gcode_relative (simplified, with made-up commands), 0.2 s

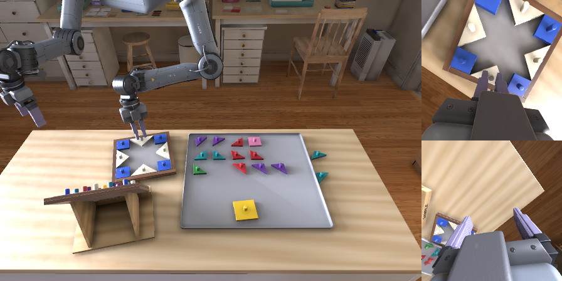R 581 -50 210, 0 0 -100, -16 -99 0, 94. L 362 209 52, 19 27 -94, 81 -58 0, 19. Camera 952 838 788, -64 -34 -69, -45 89 -1

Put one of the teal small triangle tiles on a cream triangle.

T2 G91 G1 X-0.6 Y5.2 Z9.1 A0.0 B0.0 C-2.5 S27.5
